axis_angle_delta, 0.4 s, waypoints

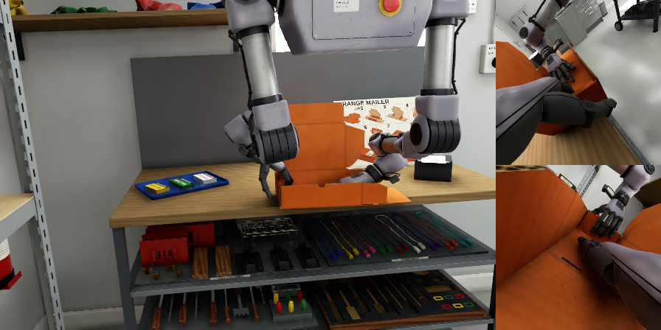R 287 -96 757, -1 29 -96, 6 96 29, 31, tips 55 104 74, 30 144 96, 5 156 99, -20 146 96, -44 122 85. L 296 133 835, 0 3 -100, 6 100 3, 40, tips 77 -31 107, 24 -86 125, 5 -86 126, -14 -85 122, -39 -101 104. Base. Camera -893 311 1214, 97 -8 -23, -10 -99 -4

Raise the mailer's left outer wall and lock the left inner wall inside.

right position: -0.4 -0.7 -1.4; rotation: -0.93 0.32 -0.15 5.1; gripper: 1.6; thumb: 0.0 0.0 0.0; index: -0.1 -1.0 1.1; middle: 0.0 -2.2 2.0; ring: 0.2 -1.7 1.5; little: 0.0 0.0 0.1
left position: 0.0 1.0 1.0; rotation: 0.75 -0.20 0.63 0.6; gripper: 2.3; thumb: 0.0 0.0 0.0; index: 0.0 0.9 0.0; middle: 0.0 1.1 -0.2; ring: 0.1 1.5 -0.2; little: 0.0 -0.2 0.0
base: 0.0 0.0 0.0
